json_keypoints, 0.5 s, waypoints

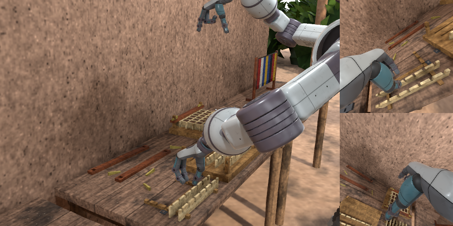R 683 -121 620, 0 0 -100, 100 0 0, 85, tips 21 -14 152, 22 129 153, 8 55 93. L 506 354 97, 1 0 -100, -100 -1 -1, 22, tips 21 -36 153, 30 -79 154, 5 -79 154. Base. Camera -139 1441 754, 54 -79 -30, -83 -56 0
{"right": {"points": [682.6, -121.1, 740.3, 630.2, -120.7, 620.2, 735.5, -120.6, 620.4], "thumb": [21.4, -13.9, 151.8], "index": [21.9, 129.1, 152.5], "middle": [8.4, 54.6, 93.0]}, "left": {"points": [504.7, 354.1, 217.0, 484.8, 354.2, 96.8, 527.0, 354.7, 97.3], "thumb": [21.1, -36.5, 152.8], "index": [30.3, -79.3, 154.5], "middle": [5.5, -78.8, 154.2]}, "base": [0.0, 0.0, 0.000]}

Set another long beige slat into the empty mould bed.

{"right": {"points": [683.3, -121.3, 739.8, 630.6, -121.0, 619.8, 736.2, -120.9, 619.9], "thumb": [21.2, -13.5, 151.9], "index": [22.2, 129.7, 152.5], "middle": [8.4, 54.6, 92.8]}, "left": {"points": [503.8, 361.8, 188.3, 483.5, 362.1, 68.1, 526.2, 362.6, 68.5], "thumb": [21.1, -37.5, 152.8], "index": [30.3, -77.8, 154.5], "middle": [5.5, -77.3, 154.2]}, "base": [0.1, -0.1, 0.000]}
